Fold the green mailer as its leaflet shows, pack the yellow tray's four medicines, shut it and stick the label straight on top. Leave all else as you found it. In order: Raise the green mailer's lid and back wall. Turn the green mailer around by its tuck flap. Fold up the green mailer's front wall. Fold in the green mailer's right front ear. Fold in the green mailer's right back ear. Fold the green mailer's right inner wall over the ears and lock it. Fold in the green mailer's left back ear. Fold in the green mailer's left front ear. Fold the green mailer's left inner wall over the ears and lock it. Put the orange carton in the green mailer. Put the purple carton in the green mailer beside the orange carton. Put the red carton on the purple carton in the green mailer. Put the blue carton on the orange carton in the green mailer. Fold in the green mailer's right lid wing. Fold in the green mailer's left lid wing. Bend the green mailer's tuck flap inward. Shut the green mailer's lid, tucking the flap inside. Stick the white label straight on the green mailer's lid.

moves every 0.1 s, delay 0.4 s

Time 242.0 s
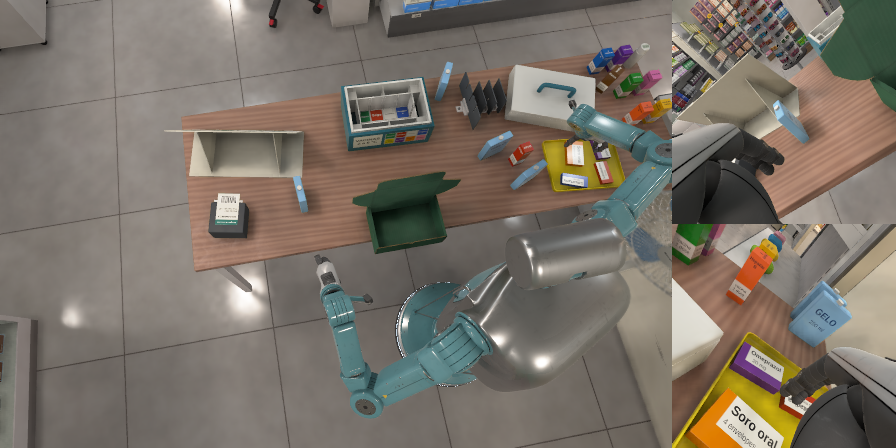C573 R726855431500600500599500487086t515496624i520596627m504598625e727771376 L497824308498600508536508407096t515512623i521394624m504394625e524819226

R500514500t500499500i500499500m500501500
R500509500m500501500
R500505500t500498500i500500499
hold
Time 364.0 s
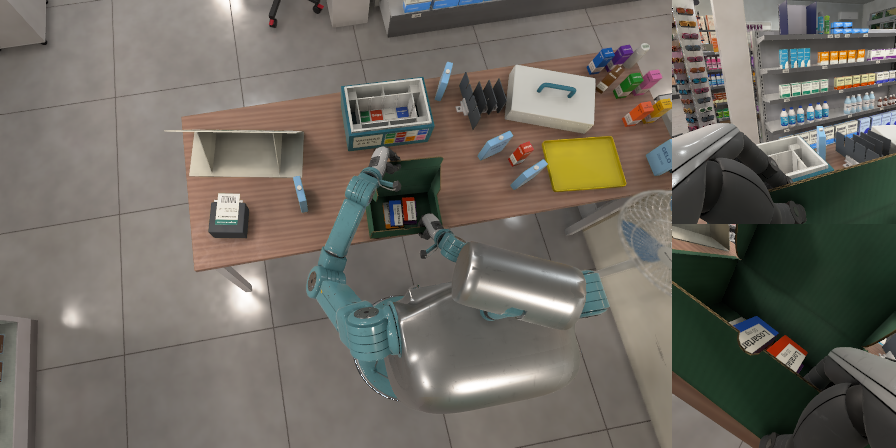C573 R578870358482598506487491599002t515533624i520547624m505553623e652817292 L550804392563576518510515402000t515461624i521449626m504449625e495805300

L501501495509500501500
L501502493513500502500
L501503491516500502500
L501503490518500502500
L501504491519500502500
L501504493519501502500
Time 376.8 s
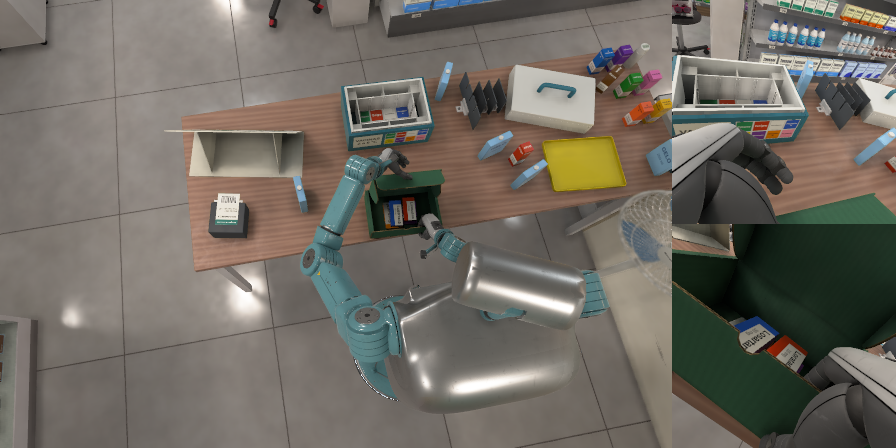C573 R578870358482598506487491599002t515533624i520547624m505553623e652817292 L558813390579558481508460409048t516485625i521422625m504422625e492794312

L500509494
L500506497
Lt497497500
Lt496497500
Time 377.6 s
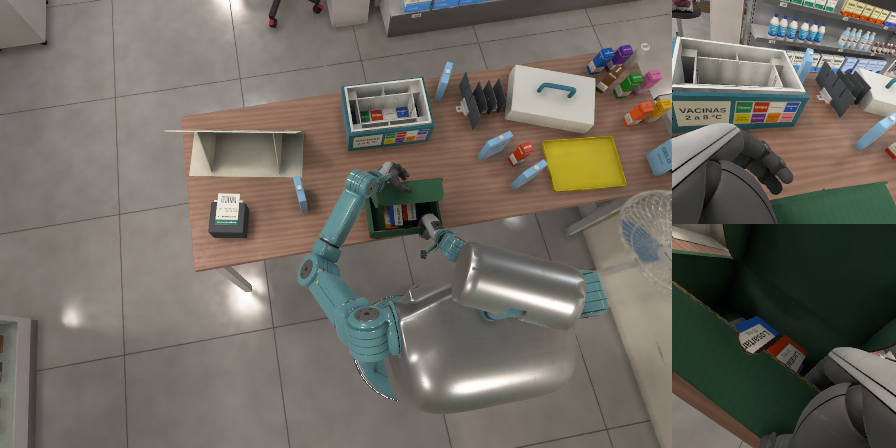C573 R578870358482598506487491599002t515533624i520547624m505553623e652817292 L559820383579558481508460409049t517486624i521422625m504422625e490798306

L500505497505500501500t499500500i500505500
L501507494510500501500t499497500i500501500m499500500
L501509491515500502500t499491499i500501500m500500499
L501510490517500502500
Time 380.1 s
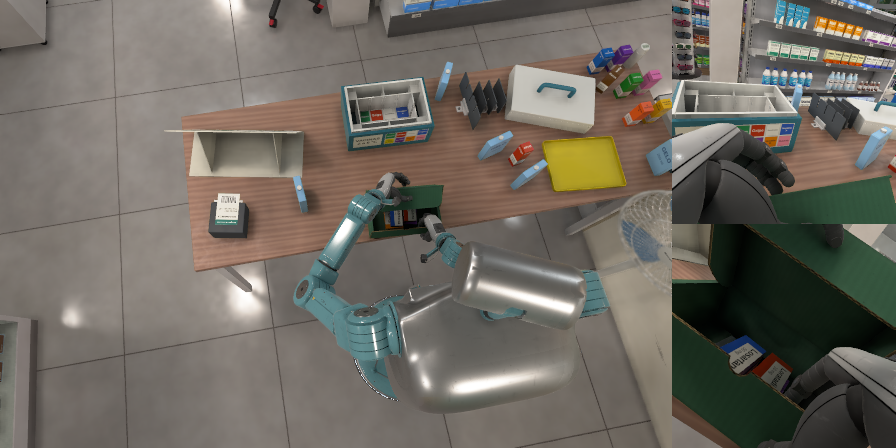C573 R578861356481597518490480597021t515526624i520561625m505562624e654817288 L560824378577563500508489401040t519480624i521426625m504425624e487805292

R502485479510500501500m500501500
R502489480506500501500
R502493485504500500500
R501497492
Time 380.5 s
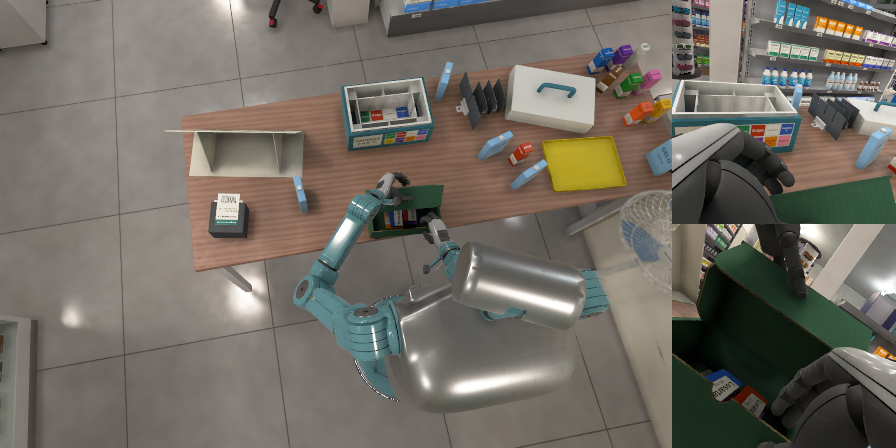C573 R578852355478588542491455589026t515526624i521568625m504567625e657817280 L560824378577563500508489401040t519480624i521426625m504425624e487805292

hold
hold
hold
hold
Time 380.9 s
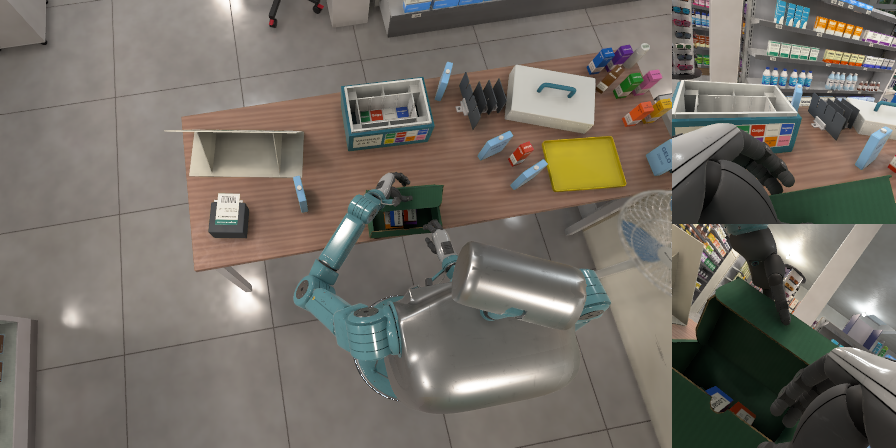C573 R579846347477583551491446584026t515526624i521568626m504567625e659815272 L560824378577563500508490401040t519480624i521426625m504425624e487805292

R514499507496498499500t500497500i500503500m500503500
R529497513492496497500t500491500i500509500m500509500e531491517
R541495520489495496500t500486500i500514500m500514500e543485528
R545494525487494496500t500486500i500513500m500513500e548478537
R545493531485492496500
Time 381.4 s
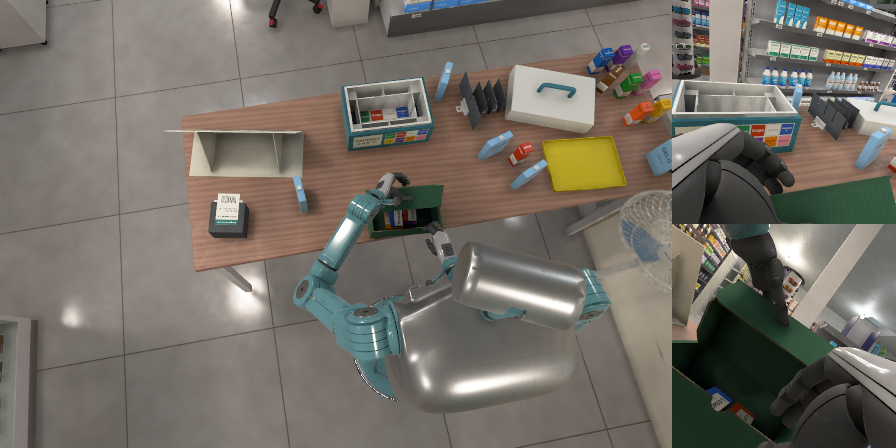C573 R579846346477583551491446584026t515526624i521568626m504568625e659815272 L560824378577563500508489401040t519480624i521426625m504425624e487805292

R541494537484492496500
R536495543484492497500
R530495547484491499500
R523497551484491500500
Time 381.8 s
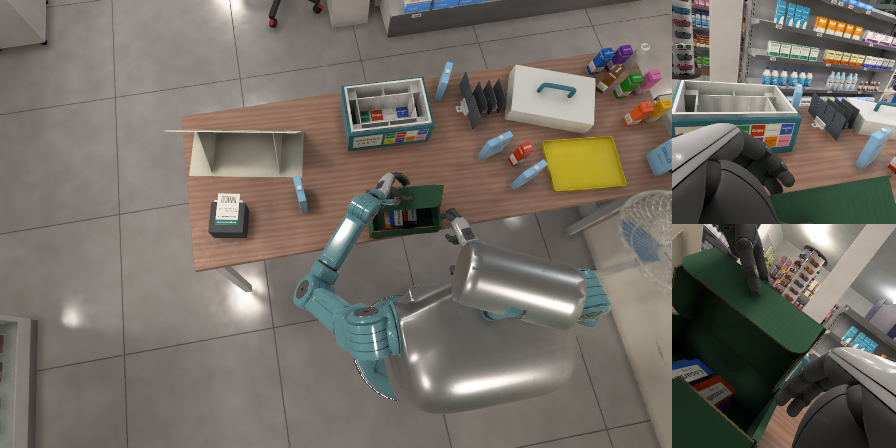C573 R597844355479591535481461590055t515512624i521582626m504582625e676809282 L560824378577563500508490401039t519480624i521426625m504425624e487805292

R515499554484491501500
R505501556486490503500
R497504555487488505500
R487509547489487507500
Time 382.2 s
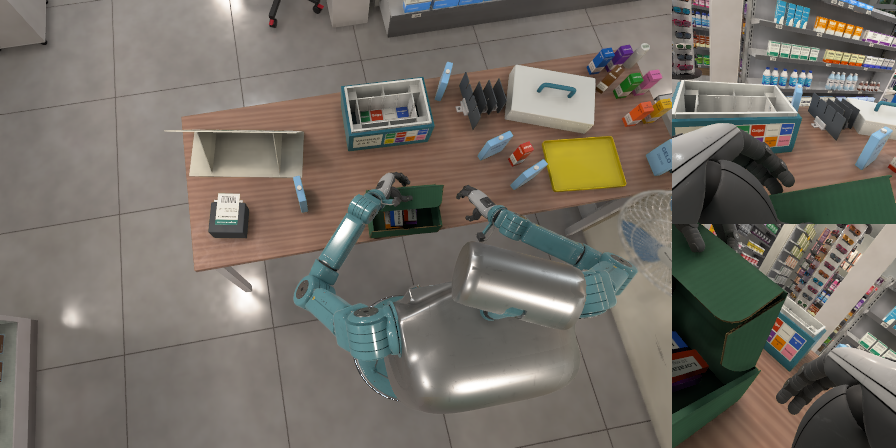C573 R612842372479597511468483593059t515510624i521584626m504584625e691794304 L560824378577563500508490401039t519480624i521426625m504425624e487805292

R479515537492486508500
R473523518495485510500
R472527500498485511500
R476527486500488509500
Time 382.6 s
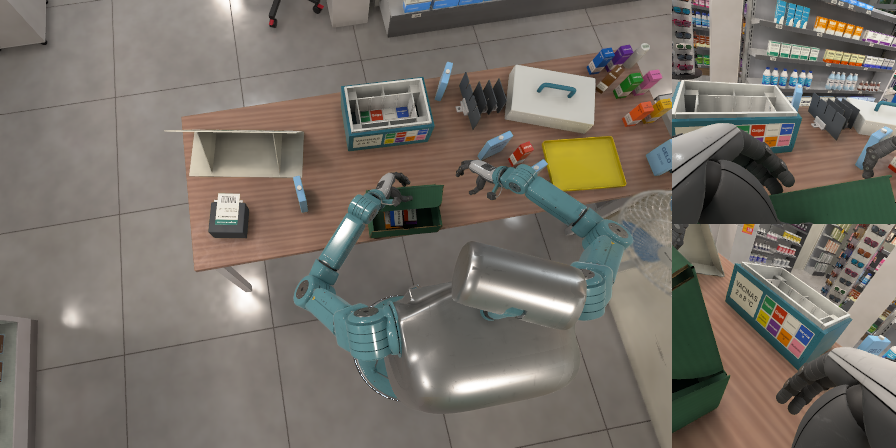C573 R613843394475596487454500589059t515510624i521584626m504584625e686785324 L560824378577563500509490401039t519480624i521426625m504425624e487805292

R481524481502491507500
R486517487502495504500
R488511494
R486509498
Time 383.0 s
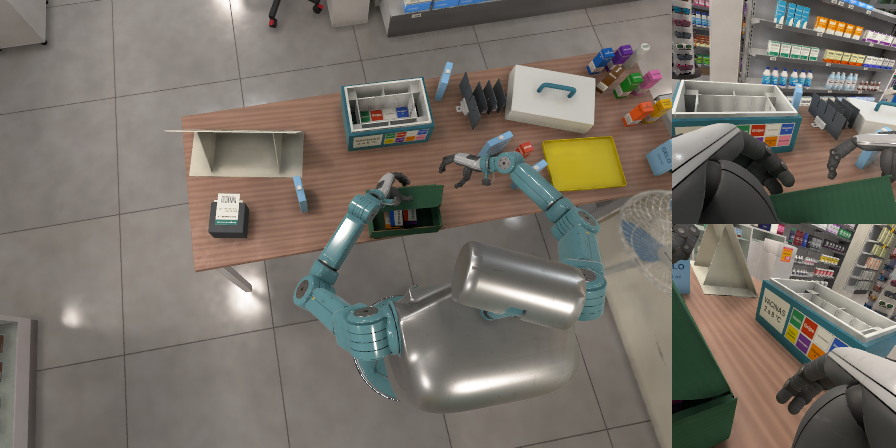C573 R602852399466590474436497577059t515510624i521584626m504584625e669790334 L560824378577563500508489401039t519480624i521426625m504425624e487805292

R483510497
R485509495
R489507493
R495504493
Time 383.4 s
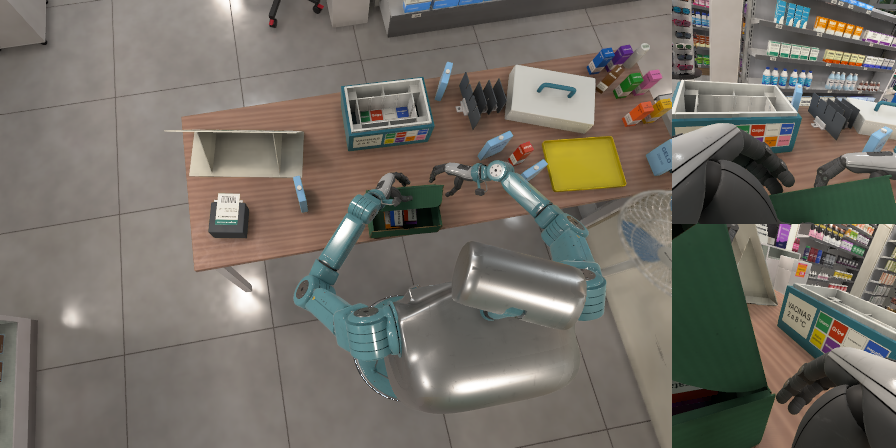C573 R595859395463589474431493572059t515510624i521584626m504584625e664795332 L560824378577563500508489401039t519480624i521426625m504425624e487805292

R498501495
R500501497
hold
hold
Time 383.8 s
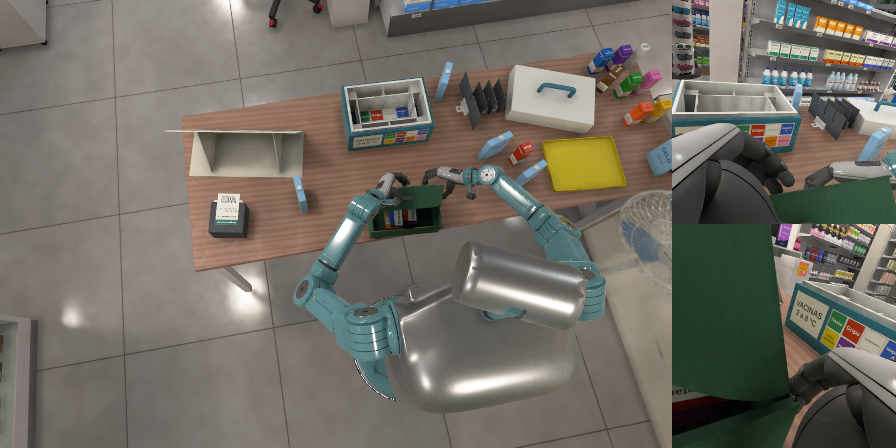C573 R590862392463589474431493572059t515510624i521584626m504584625e660797332 L560824378577563500508489401039t519480624i521426625m504425624e487805292

R501500501
hold
hold
hold
hold
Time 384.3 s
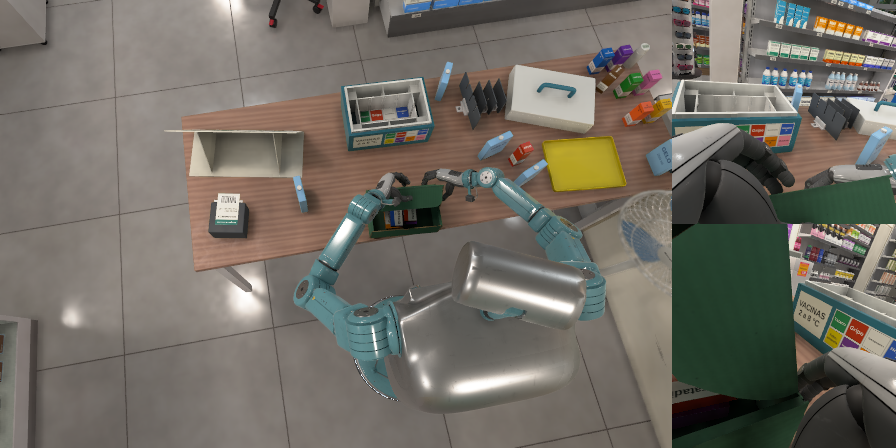C573 R589862391463589474431493572059t515510624i521584626m504584625e661797331 L560824378577563500508489401039t519480624i521426625m504425624e487805292

hold
L500504499504500501500
L501507495507500501500
L501510490511500502500
L501511487513500502500
L502512487514501502500
L502513487515501502500
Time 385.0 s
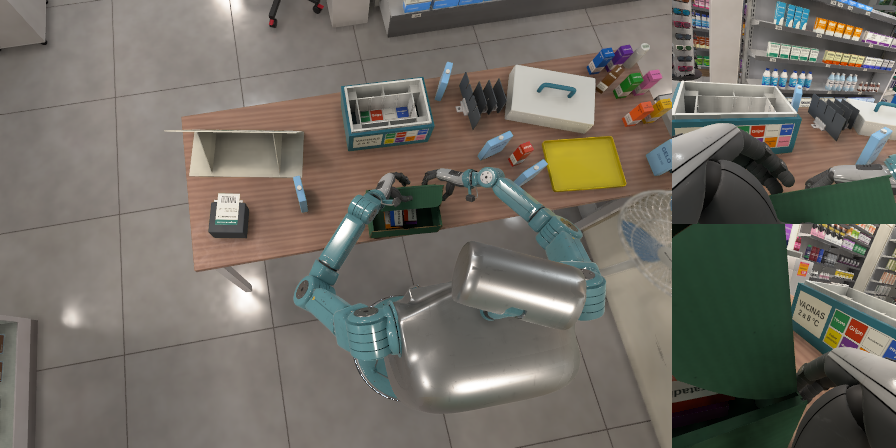C573 R590862391463589474432493573059t515510624i521584626m504584625e661797331 L560824378577563501508492401039t519480624i521426625m504425624e487805291

L501513488516500502500
L501514488516500502500
L501515489516500502500
L501516490515500502500
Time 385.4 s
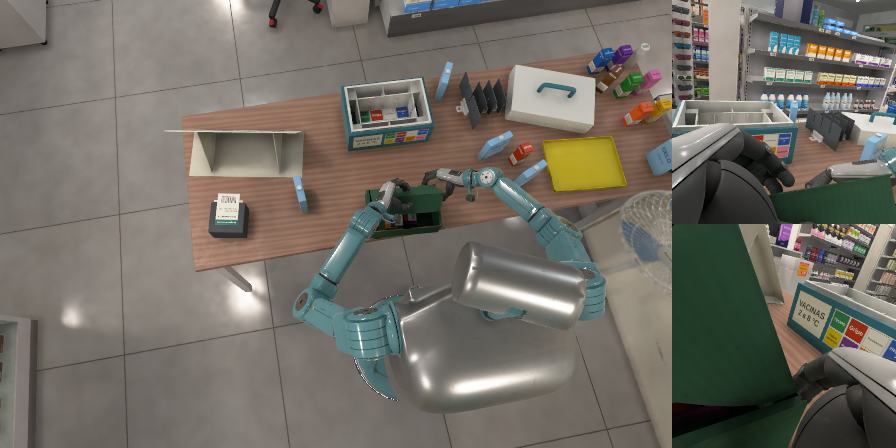C573 R590862391463589474432493573059t515510624i521584626m504584625e661797331 L560828373576564511508509401039t519480624i521426625m504425624e486808282

L501516491515499502500
L501517492515499502500
L501514494513500501500
R500501500 L501511496510500501500
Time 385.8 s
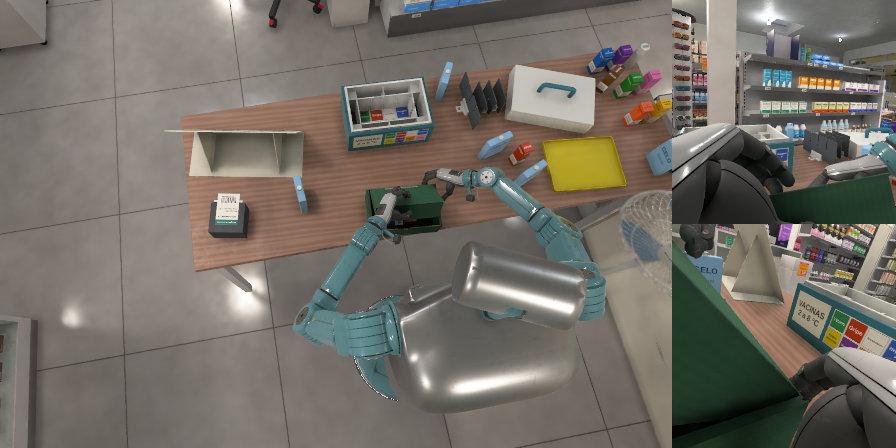C573 R590862391463589474432493573059t515510624i521584626m504584625e661797331 L561832368575561525507531405039t519479624i521426625m504425624e487811272

L500506498
L501503500
hold
hold
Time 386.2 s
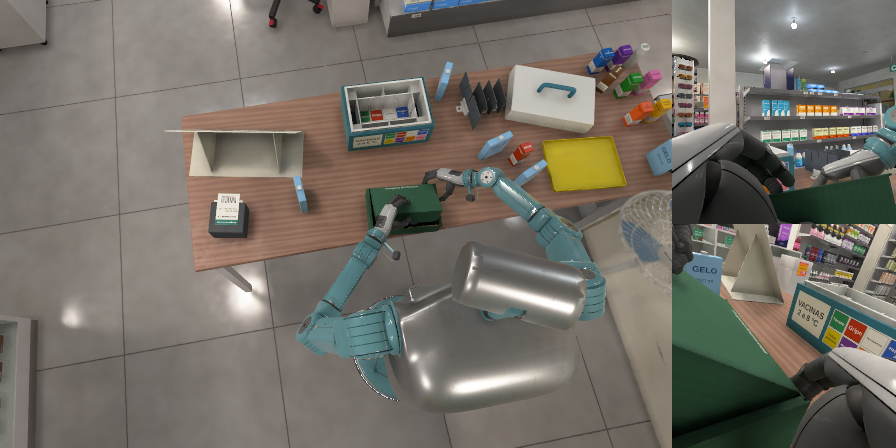C573 R590862391463589474432493573060t515510624i521585625m504584625e661797331 L561838364574556538506550413039t518479624i521426625m504425624e489812266

L500505501503500500500
L500509499506500501500
Ri500498499 L500513498508500501500
L501515497510499501500
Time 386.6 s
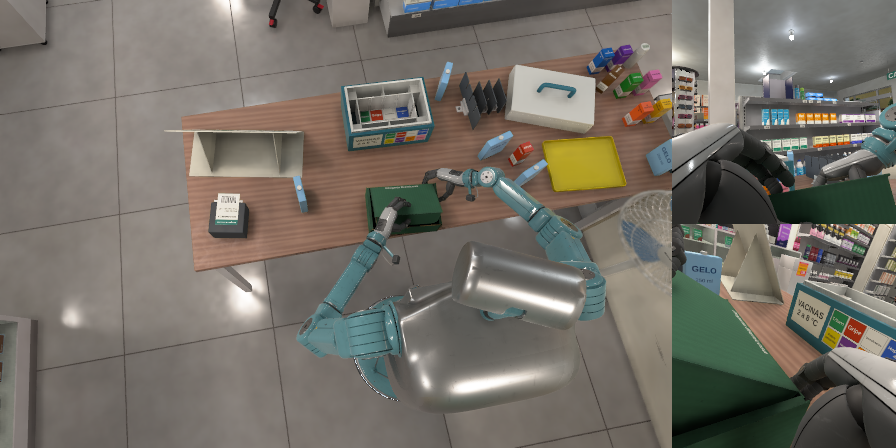C573 R590862392463589474432493573060t515510624i521585625m504584625e661797331 L561839363573555540506553416038t518479624i521426625m504425624e489812265

L501514497509499501500
Ri501497500 L501511498507500501500
L500506500
Ri502497501 L500502501502500500500t498496500i500503500m500503501
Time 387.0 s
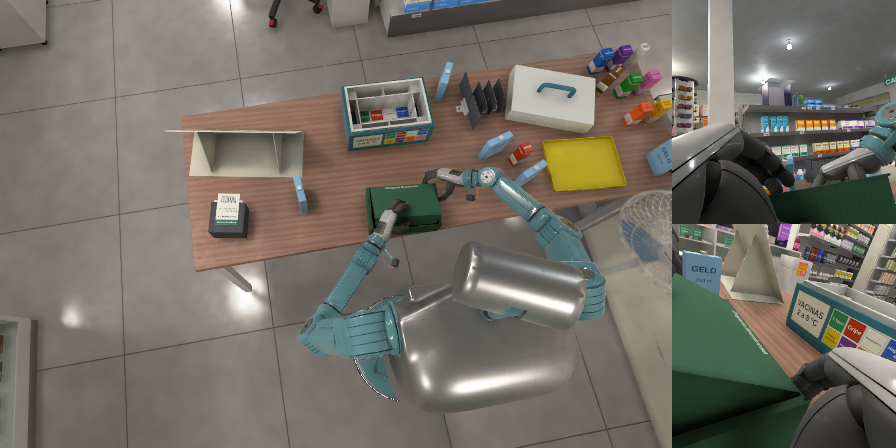C573 R590862392463589474432493573060t515509624i521585625m504584625e661797331 L561842363573553543505559419038t518479624i521426625m504425624e490813265

hold
Lm500502500
Lt498505500i500495500m500497500
L500498502496499500500t497512500i500489500m500489500
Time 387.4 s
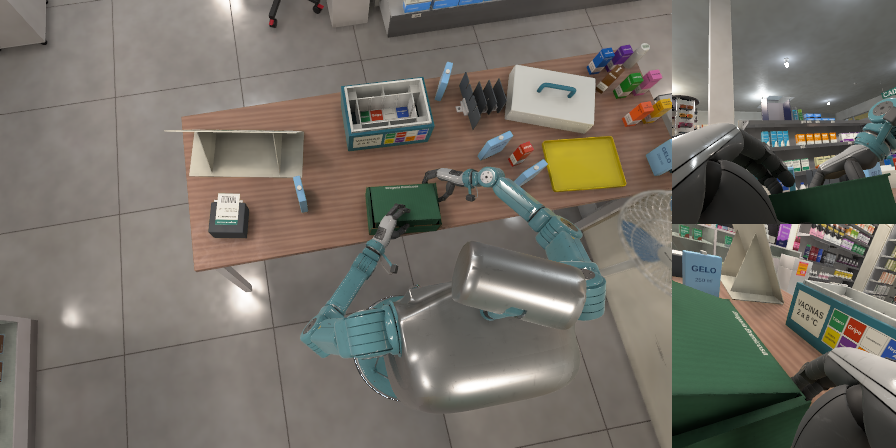C573 R590862392463589474432493573060t515509624i520585625m504584625e661797331 L561846361573549549505567426038t517479624i521426625m504425624e492814265

Ri501497500 L500496502492499499500t497516500i500488500m500487500
L500494501487500499500t497514500m500492500
L500493499484500498500t499506500
L500494497482500498500t501499500
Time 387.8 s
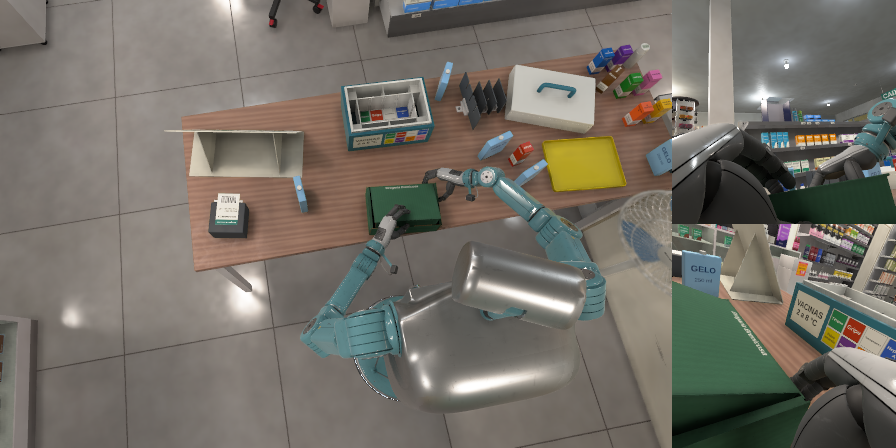C573 R590862392463589474432493573060t515509624i521585625m504584625e661797331 L561846361573548549505567426037t517479624i521428625m504426625e492813265

L501496496483500498500t501496500
Ri499501500 L501500495486500499500m499502500
Ri499502500 L500505494488500499500m499503500
L500508494490500499500m499504500
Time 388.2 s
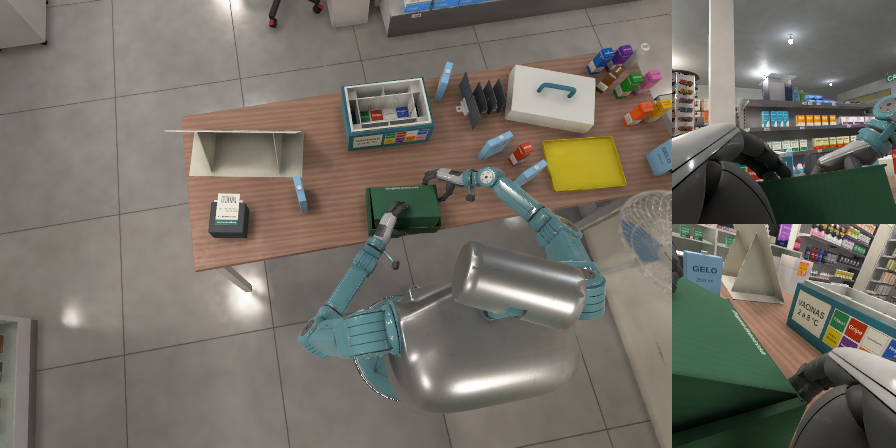C573 R590862391463589474432493573059t515509624i522582625m504584625e661797331 L561844361573555540506553415064t514495624i521416625m504414625e490813264

L500508495492500499500
L501510496m500504500
L501511496498500500500m500504499
L501511497
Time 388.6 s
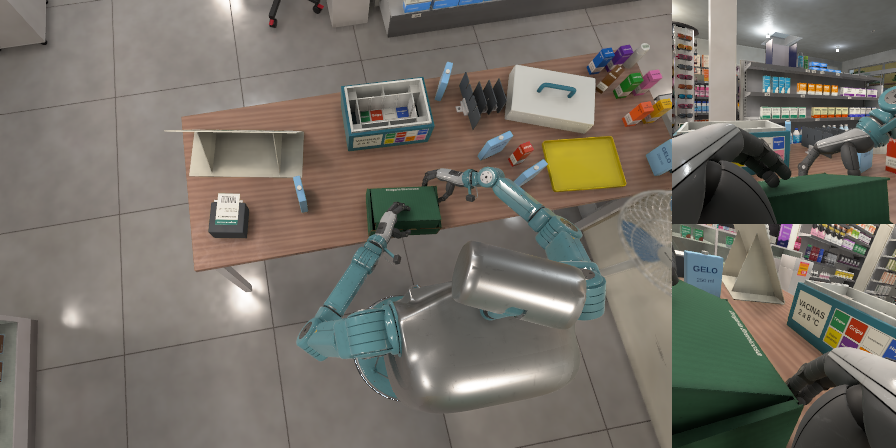C573 R590862391463589474431493572059t515509624i521583625m504584625e661797331 L562844358574561527507533406062t515491624i521416625m504413625e489812263

L500511498
L500509499
L500507499m499503500
L500506500
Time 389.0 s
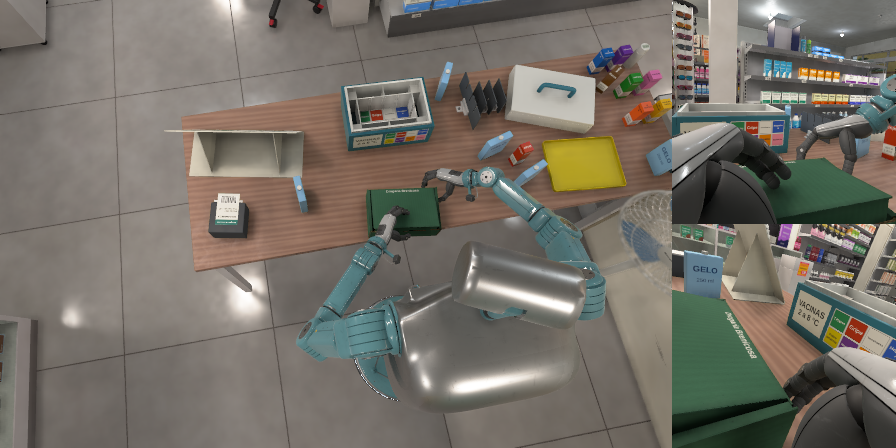C573 R590862391463589474431493572059t515509624i521584625m504584625e661797331 L562848356575562523508526404060t515491624i521416625m504415625e489812262

L500506500
L500506499m500501501
L500507499
Lm499500501
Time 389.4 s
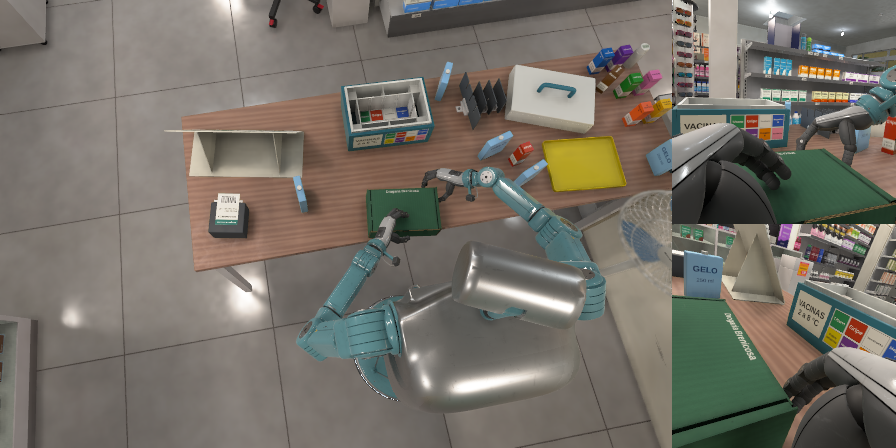C573 R590862391463589474431493572059t515509624i521584625m504584625e661797331 L562852356575562523508526404060t515491624i521416625m504416625e489812263

Lm498500501
hold
Lm497500501
Lm497499501
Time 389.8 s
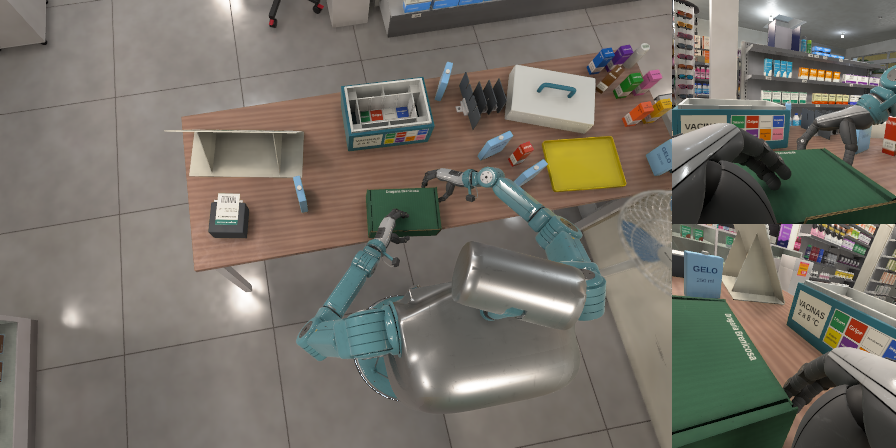C573 R590862391463589474431493572059t515509624i521584625m504584625e661797331 L562852356575561524508527404059t515491624i521416625m505417625e489812263

Lm497499502
Lm497499502
Lm497499502
Lm496499501
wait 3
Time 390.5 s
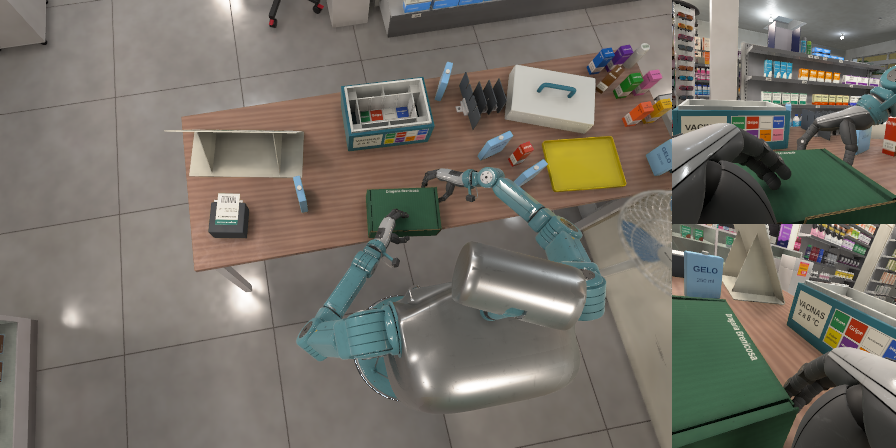C573 R590862391463589474431493572059t515509624i521584625m504584625e661797331 L562852356575561524508528404060t515491624i521416625m505416625e489812263

Lm497498501
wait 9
Lm497498501
hold
hold
hold
hold
Lm497497501
hold
hold
hold
hold
Lm497498502
hold
hold
L500504500
L500500500m497497501
L500496501
L499490500
L497482495m500499500
L493476488m502502499
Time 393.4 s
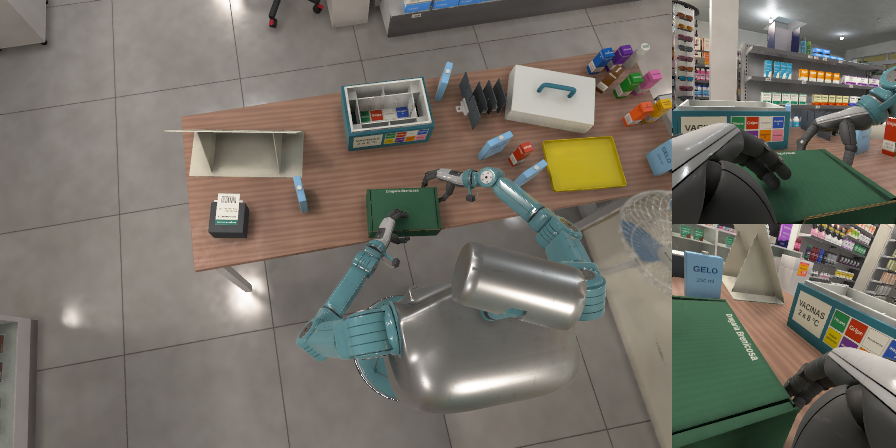C573 R590862391463589474432493572059t515509624i521584625m504584625e661797331 L562852355575561524508528404060t515491624i521416625m504415626e489812263

L489472482m503502499
R500500500 L488471480m502502499
L489476482
L492483486
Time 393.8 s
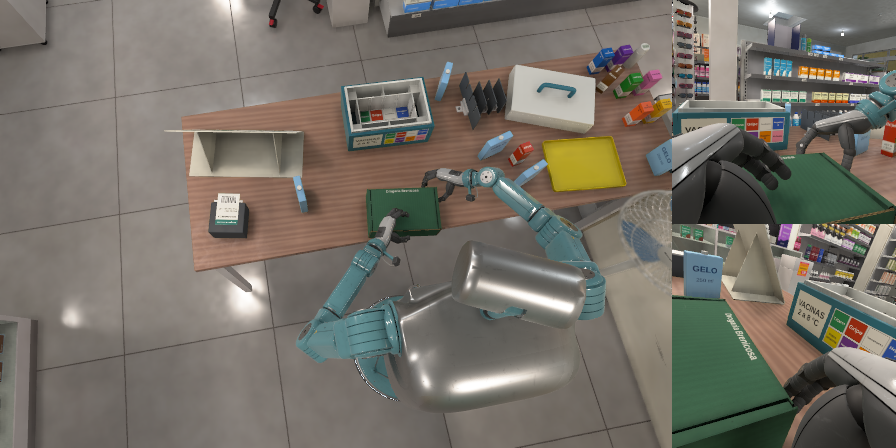C573 R590862392463589474431493573059t515509624i521584625m504584625e661797331 L561848355575562523508526404061t515491624i521416625m501413627e488812261

L496491492
hold
L500499500
hold
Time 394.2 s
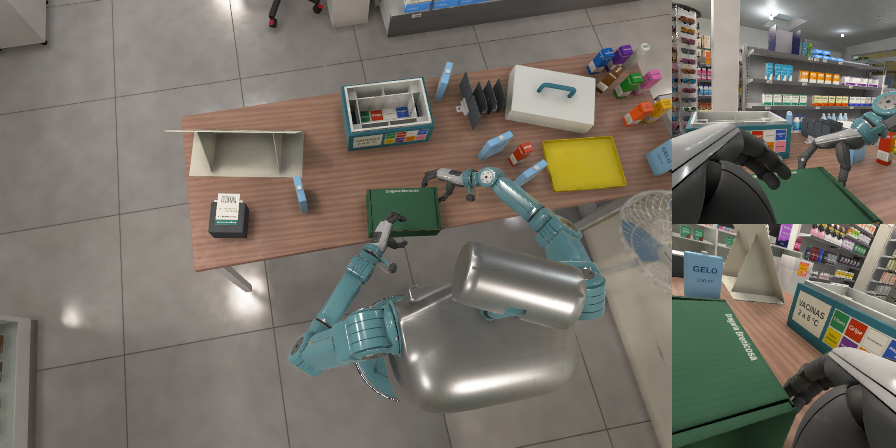C573 R590862391463589474431493572059t515509624i521584625m504584625e661797331 L556836347575562523508526404060t515491624i521416625m504415625e483809252

R501500500
R505498501 L497498501
R509496502500502500500 L494495502
R515493503499503500500 L490492502
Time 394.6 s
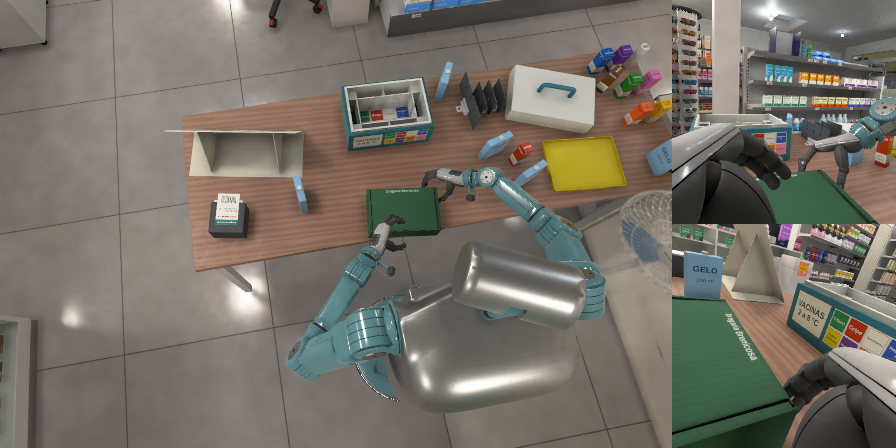C573 R590862391463589474432493573059t515509624i521584625m504584625e661797331 L555834345575562523508526404060t515491624i521416625m504415625e482808250

R518490503499504500500 L487490502
R517481501500503500500 L487489503
R514473496500502500500 L487488503
R511466493 L487488503
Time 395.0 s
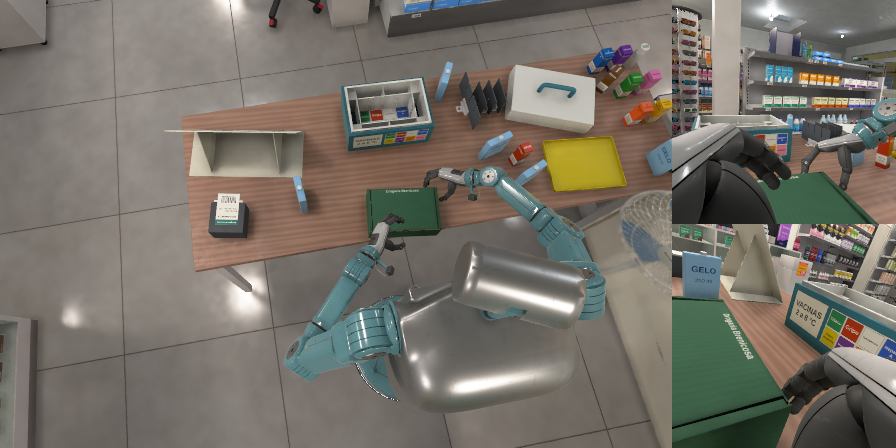C573 R592861392463589474432493573059t515509624i521584625m504584625e662797331 L554833345575562523508526404060t515491624i521416625m504415625e481807250

R509463491e528483497 L487488503
R507461490e526481497 L487489503e483487505
R507462489500500501500e524482496 L486489502e483486505
R507463486 L486489502
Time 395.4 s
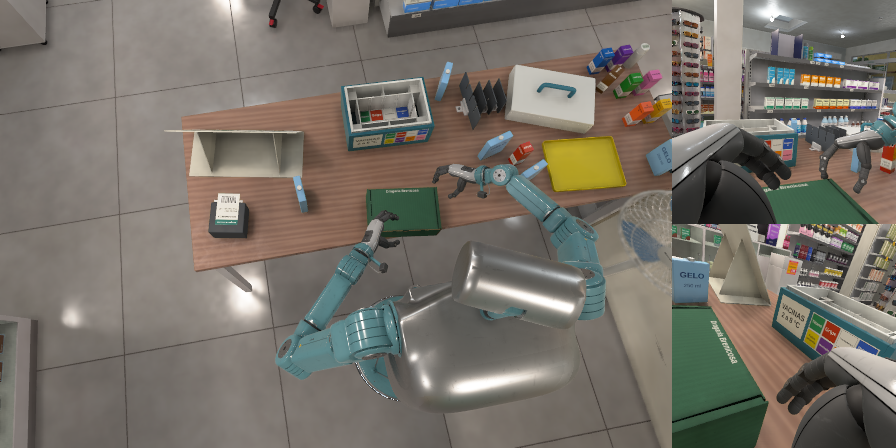C573 R599854392462589476436493576059t515509624i521584625m504584625e671794329 L549828346575562523508526404060t515491624i521416625m504415625e475803251

R508465480 L487489503
R508468473 L487488503
R507473469 L487489502
R506479471 L489491502
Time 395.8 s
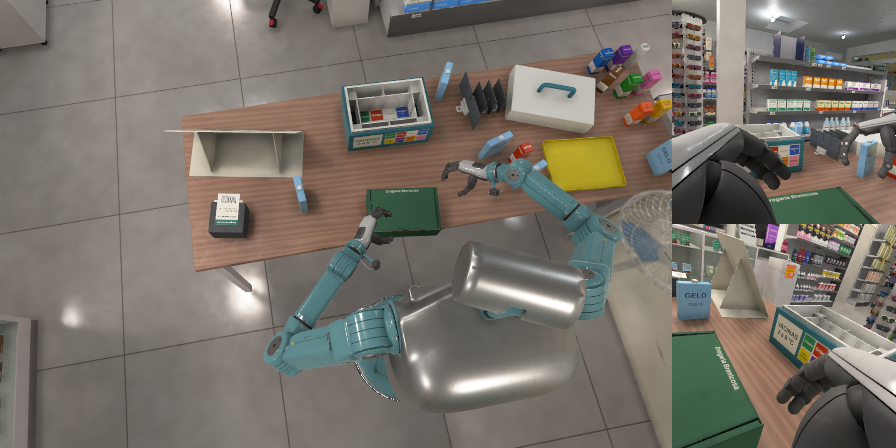C573 R602837388461589476436493577059t515509624i521584625m504584625e682786327 L543823348575562523508526404060t515491624i521416625m504415625e468798253

R505485477 L492493502
R502492488 L496496501
hold
hold
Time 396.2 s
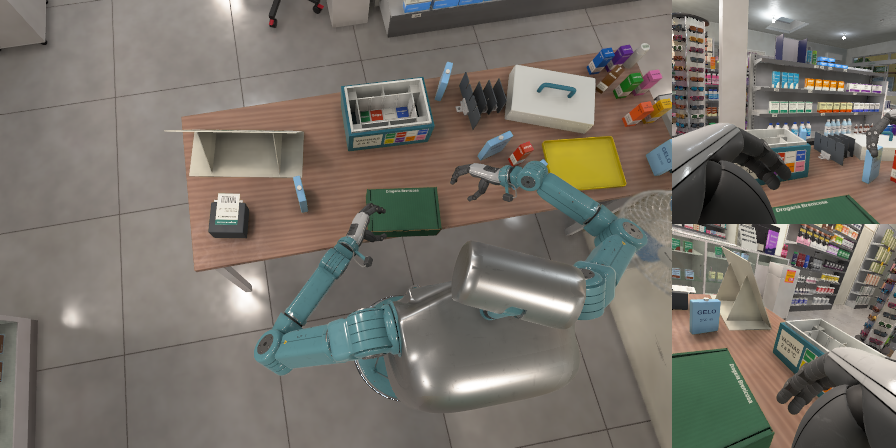C573 R605824377461589476436492577059t515509624i521584625m504584625e693778322 L537818349575562523508526404060t515491624i521416625m504415625e463793254

hold
hold
hold
hold
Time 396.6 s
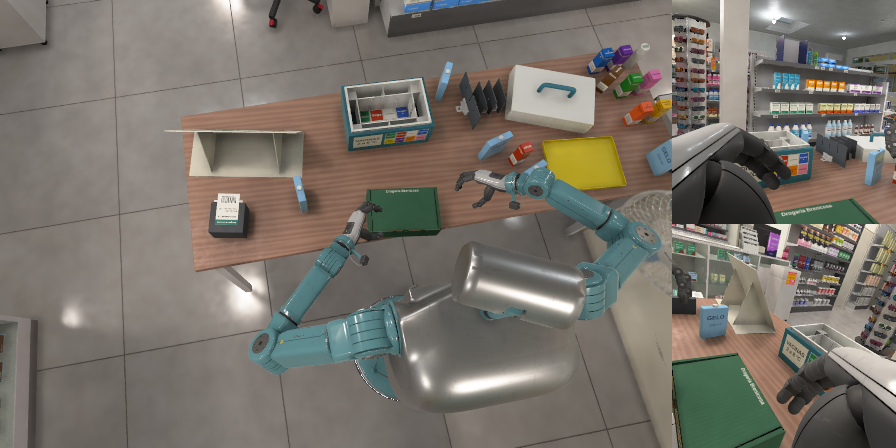C573 R606820371461589476436493577059t515509624i521584625m504584625e697775319 L535817349575562523508526404060t515491624i521416625m504415625e461790255

L500500499
hold
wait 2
B499501500
B499505499
